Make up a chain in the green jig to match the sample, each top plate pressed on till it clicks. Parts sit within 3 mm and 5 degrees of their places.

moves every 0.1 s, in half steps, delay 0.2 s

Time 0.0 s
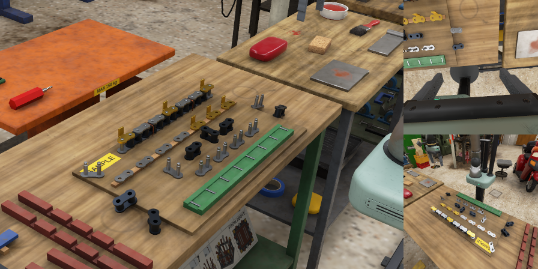C532 R583648659500600500557500582110e632571585

hold
B500500504
B500500513
B500500525
B500500537
B500500548
B500500558
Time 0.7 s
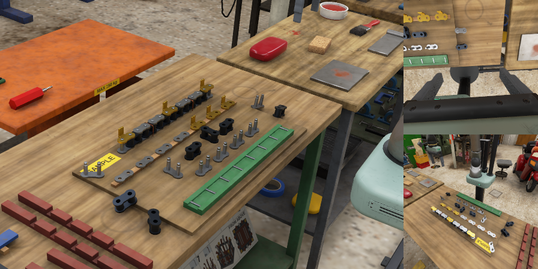C532 R578648655500600500552500585110e631571584

B500500565
B500500570
B500500574
B500500575
B500500573
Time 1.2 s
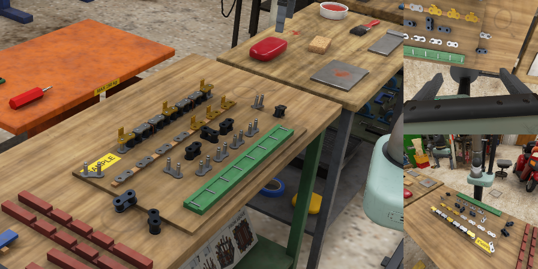C532 R558648631500600500527500596110e628571577

B500500570
B500500565
B500500557
B500500548
B500500537
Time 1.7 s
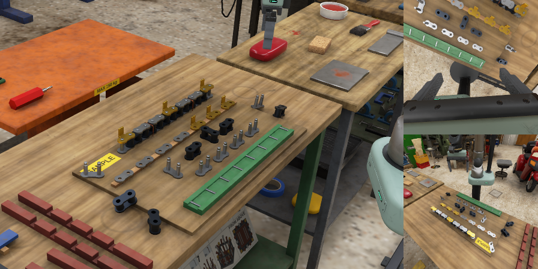C532 R546648606500600500504500600110e627571571

B500500525
B500500512
hold
hold
R486512490500494500460 B500500500
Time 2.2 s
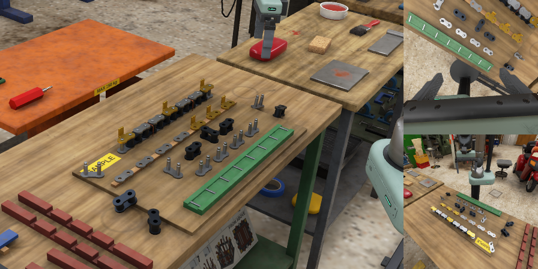C532 R543648594500600500494500600110e627571567

R469526479500484500460
R450544465500476500460
R437556458500468500484
R429562451500464500500
R427562450500464500500
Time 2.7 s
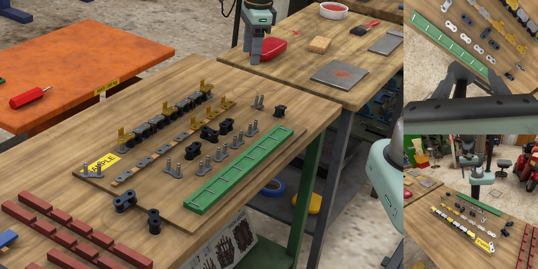C532 R535655589500600500480500598058e620572564

R427562449499464502500
R427562450499464502500
R427564450499464502500
R427564450499464502500
R430564452500460500500
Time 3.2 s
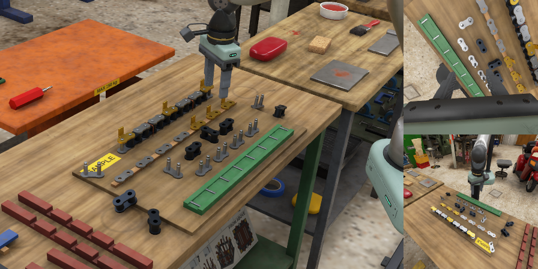C532 R514672575501600500447500585058e599582556

R434566455500458500500
R448566465499468502500
R463564475499484502500e461542485
R476562483499494502500
R482564489
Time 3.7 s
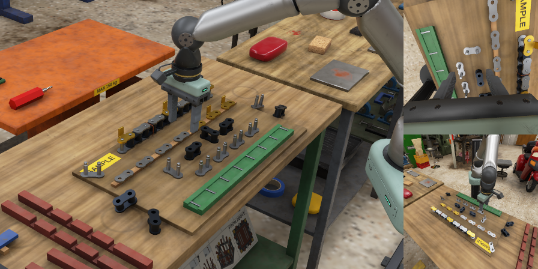C532 R497690564501600500422501563058e581596553

R491558495
R496546499
R501526498
hold
R500500500
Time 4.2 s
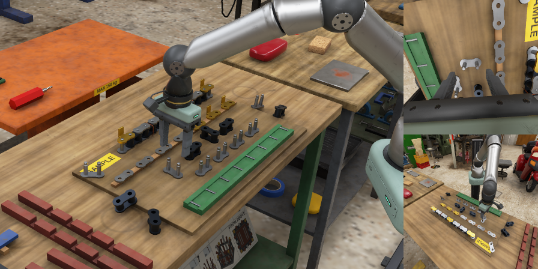C532 R494706562500600500422500562058e574605551

hold
R500502500
R500514500
R500528500
R499540502
R499544502
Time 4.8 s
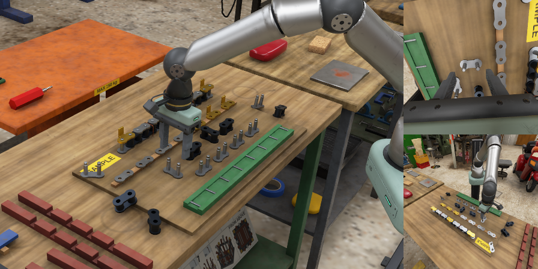C532 R494707561500600500422500562058e573605551

R500540500
R501532498
R500518500
R500506500500500500460
R500500500500500500460
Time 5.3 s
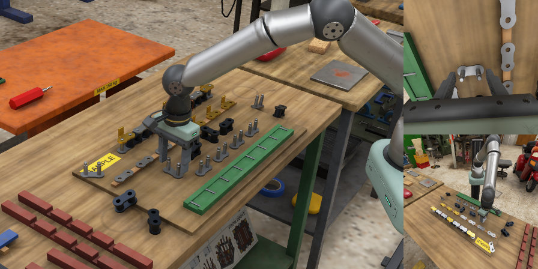C532 R494717562500600500422500562058e570610551

R500500500500500500460
R498500499500500500490
R500496500500500500490
R504480495500500500490
R507464490500504500500
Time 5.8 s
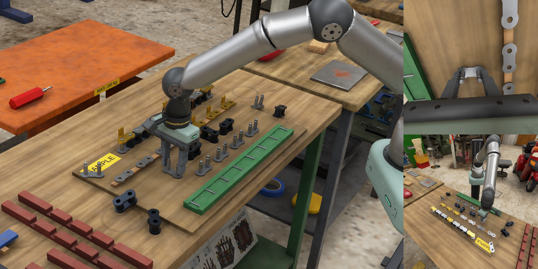C532 R494718562500600500422500562041e569610551

R511466484500520500500
R514476479500540500500e519486470
R521484469500556500500
R528488460500568500500
R531488457500572500500
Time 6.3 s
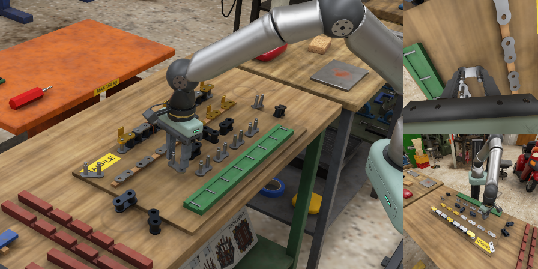C532 R497711557500600500437500578041e573606547

R531488455500572500500
R532488453501572498500
R531488455501572498500e532494451
R531490457500572500500e532496451
R528492458500570500500
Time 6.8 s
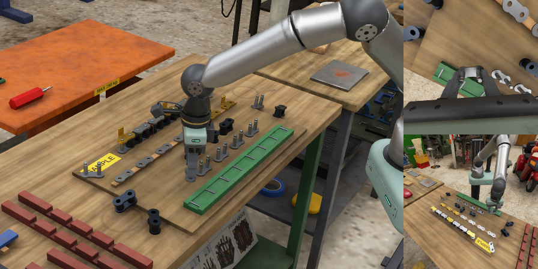C532 R505708545500600500500500600041e581602535

R524500465500562500500
R518510472500550500500
R514526481500530500500
R508536488
R504526495
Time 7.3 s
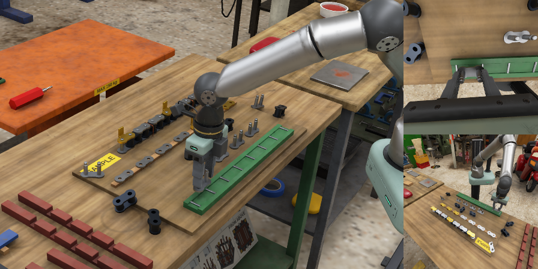C532 R512708535500600500554500584041e588602524

R502508499
hold
hold
R500504500
R500508500
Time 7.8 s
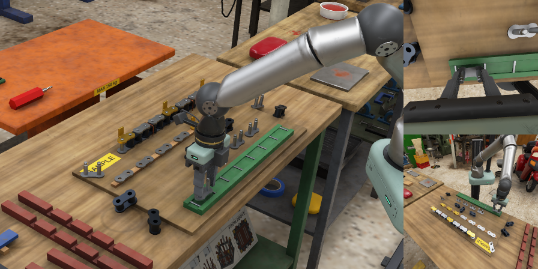C532 R513713534500600500556500583041e588604523

R500512500
R500514500
R500510500
hold
hold
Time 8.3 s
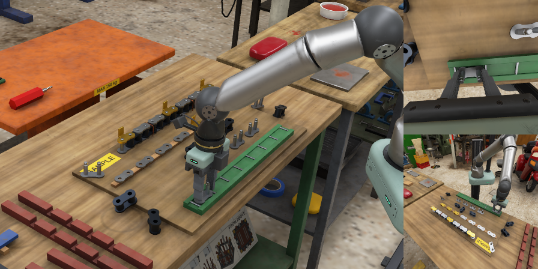C532 R513715534500600500555500583041e587605522

R500504500500500500510
hold
hold
hold
R500490500
R500472500
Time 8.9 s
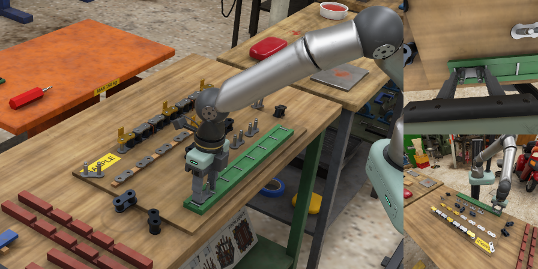C532 R513716534500600500555500583051e587606522

R496446501
R487424503e519476507
R470424510499494502479e507486510
R443442517500484506500e486500519
R420470525504474509500
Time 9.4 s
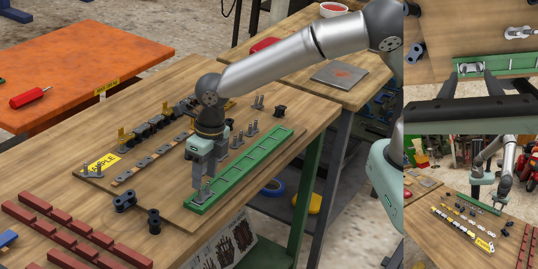C532 R512705534500600500555500583051e590601524

R407496528503470511500
R402510531503468513500
R400514532503468513500
R400516530503470513500
R400516530503470513500
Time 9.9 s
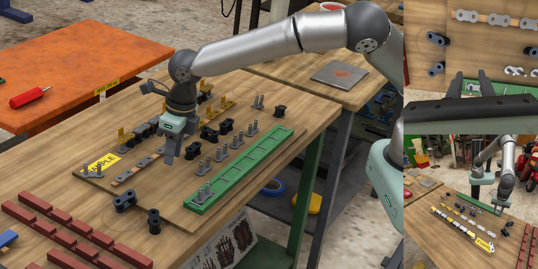C532 R490698541491600501534502594030e580607531

R400516530502470515500
R400516530502470515500
R405516527503470513500
R414518526503472513500
R434524519501480511500
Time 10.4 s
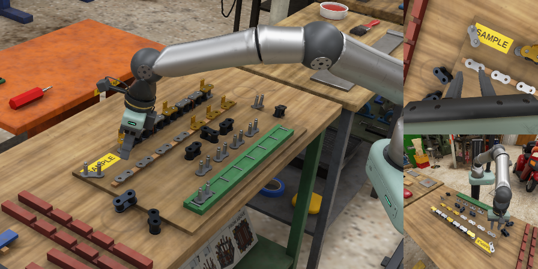C532 R463702550479598500506502600030e563624543

R464534509500490506500
R485530502
R494514500
hold
hold
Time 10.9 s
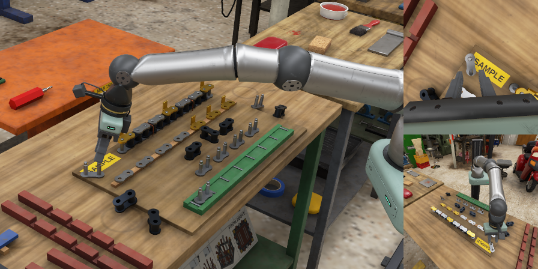C532 R449708554473596498490500600030e555642553

hold
hold
R500518500
R500536500
R500544500
R502540501
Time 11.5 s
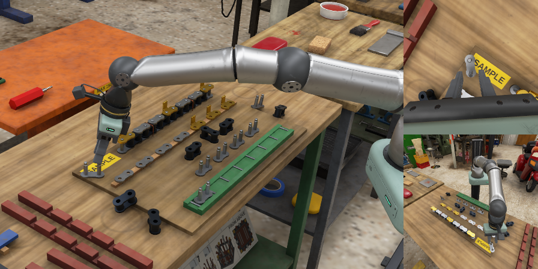C532 R449710554473596498490500600030e554643553

R500524500
R500508500
hold
R500498500500500500470
hold
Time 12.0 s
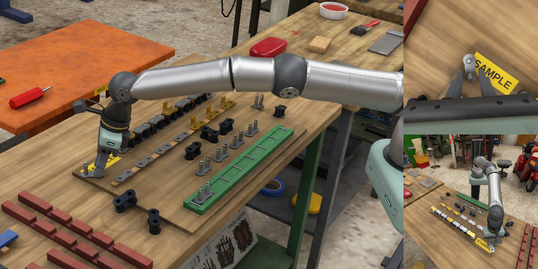C532 R449718554473596498490500600030e554646553

R500500500
hold
R500498500
R502480499
R509460498e510468486
R536444491
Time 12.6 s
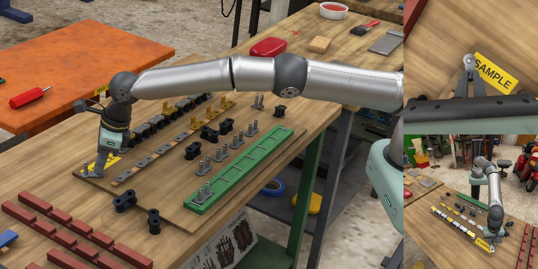C532 R449718554473596498490500600009e554646553

R564444485
R589458479
R603482479
R603496479
R597504479e560430471
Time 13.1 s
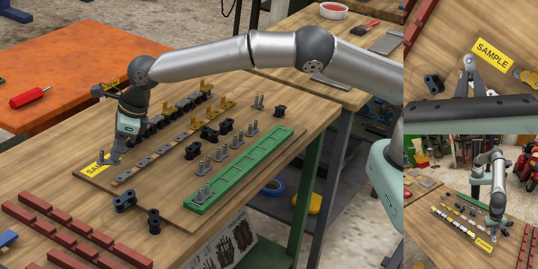C532 R464706551472596497490500600009e568617542

R575526486e538462477
R550546491
R524552494
R509544496
R502532499
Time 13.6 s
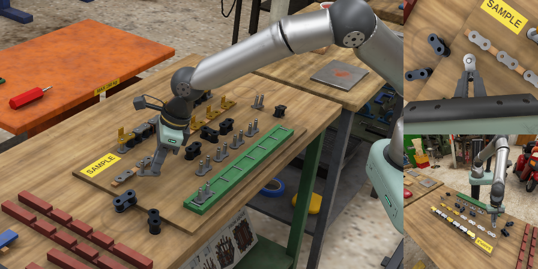C532 R484711547473596497490500600009e577607537

R501520502
R499508502
R500502500
hold
hold
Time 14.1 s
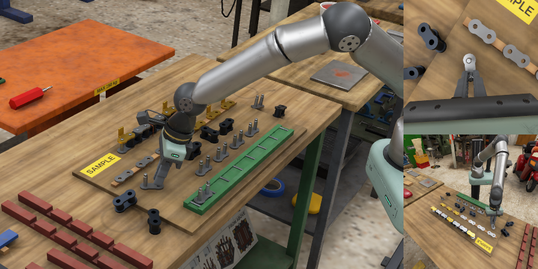C532 R485718546472596498490500600009e574609537

R501502498500500500511
hold
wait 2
R499488502
R499468502
R498454499498508499538
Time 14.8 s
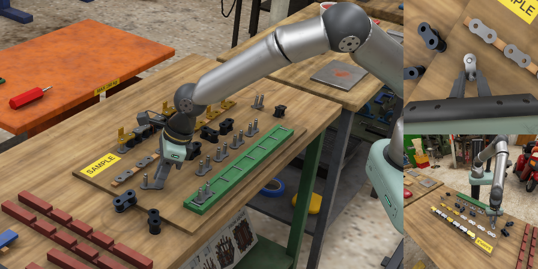C532 R485718546473596498490500600020e575609537

R496450499497522497500
R494462500496540493500
R496480501493558490500
R496494501491568489500
R495496503491572489500e488538468
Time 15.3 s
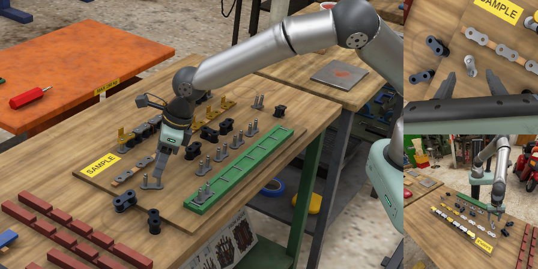C532 R485708546475597500507502600058e578607534

R496498501493572490500
R496498499493570490500
R496498499491570489500
R496500501491572489500
R498502499491572489500
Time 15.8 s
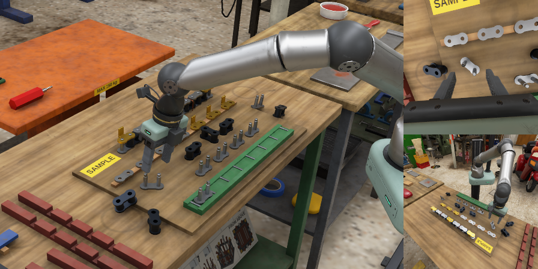C532 R484707546487599505568506573058e575616527

R499500498491570489500
R497506497492556492500
R494514500495536495500
R494514498499518498500
R498508499
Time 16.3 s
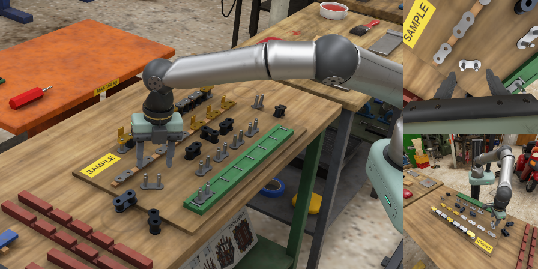C532 R483707546499600501598501517058e569624529

hold
hold
hold
R500518500498498499500
R499536502498496499500e493522496
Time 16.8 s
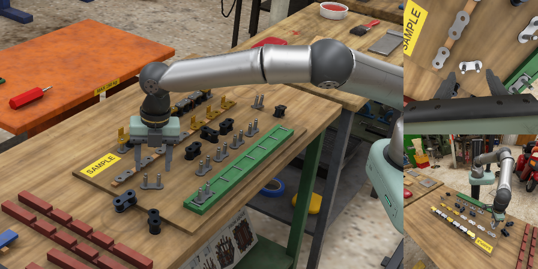C532 R482709546500600500600500509058e568626529

R499544502e491526493
R501540498
R500524500
R500510500500500500460
R500500500500500500460
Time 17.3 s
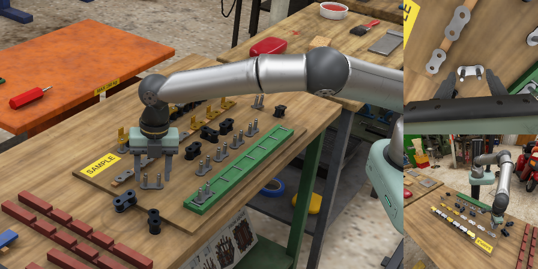C532 R482717546500600500599500511058e566631528

R498498499500500500460
R498498499500500500490
R500496500500500500490
R504480501500500500490
R508460500
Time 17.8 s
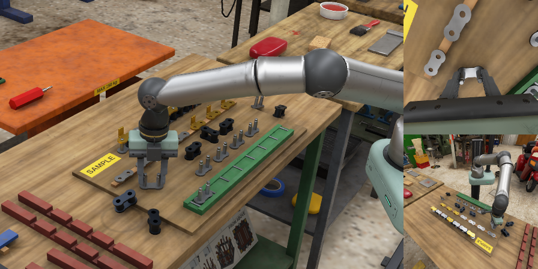C532 R482718546500600500599500511041e566631528

R525448501500490500500
R543444502500478500500
R566454502500458500500
R584470503502440501500
R596480504502434501500e567420492
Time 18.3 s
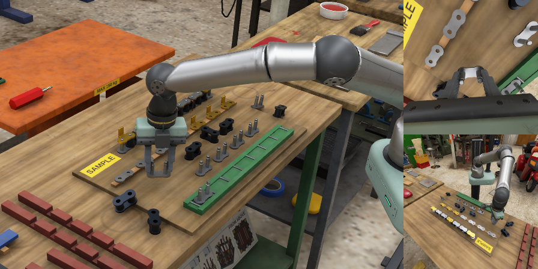C532 R487708546500600499598500519041e571622527

R601482503501434498500e568424500
R586490503501434498500
R570500503501436498500
R555522503501460498500
R543540502501486498500
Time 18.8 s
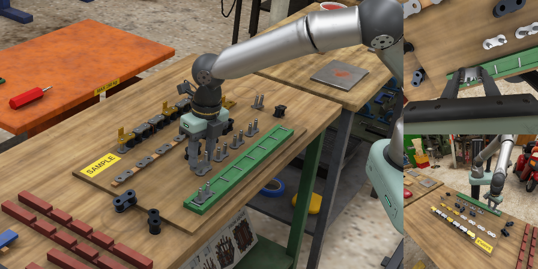C532 R512702547499600500570501572041e589600527

R525548501
R511542499
R502524501
R500508500
hold
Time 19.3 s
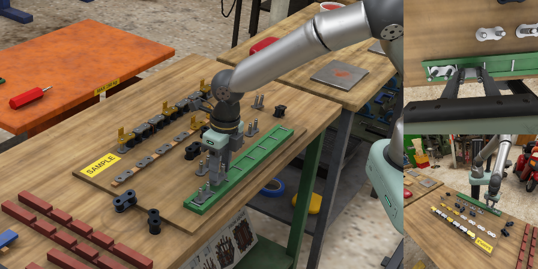C532 R522712547501600500556500583041e591598528

hold
R500504500499500502500
R500510500
R500512500
R500514500
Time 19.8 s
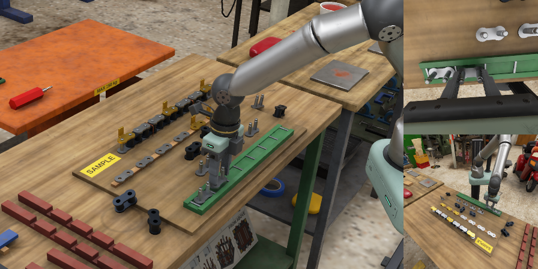C532 R522714547500600500556501583041e590599528

hold
hold
R500504500500500500510
hold
hold
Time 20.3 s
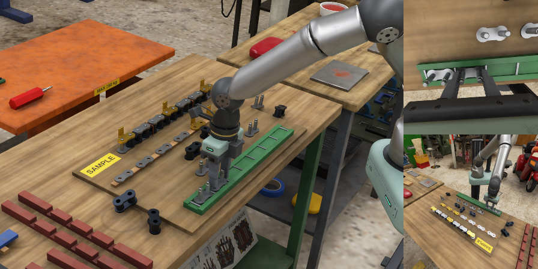C532 R522715547500600500556500583043e589600528

hold
R500496500
R500480500
R499458502e521484498
R498430506
R494414513500500500507
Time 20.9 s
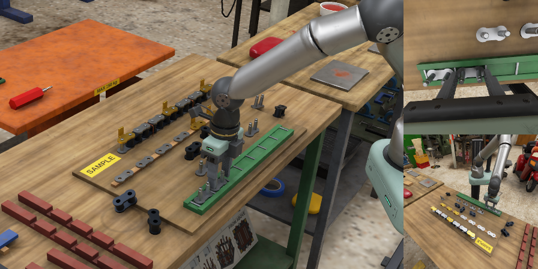C532 R522714547500600500556500583051e590599528

R479438546
R467480574
R464518577
R472538563
R483546539
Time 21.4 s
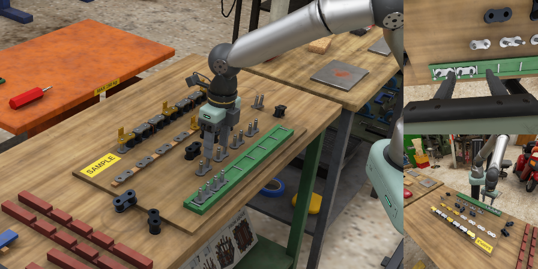C532 R517699557500600500556500583058e592594533

R493544519
R498526506
hold
hold
hold
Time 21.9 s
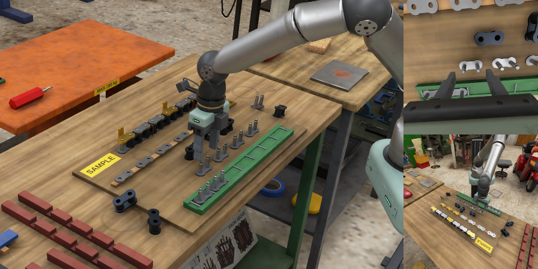C532 R513709566500600500556500583058e583600537

R500518500e492510492
R500536500
R498544499
R500540500
R500524500
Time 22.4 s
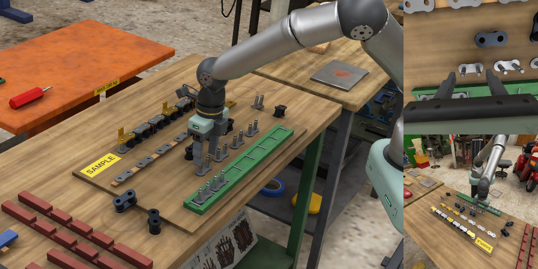C532 R513714566500600500556500583058e581602536

hold
hold
R500500500500500500460
R500500500500500500460
R500500500500500500460
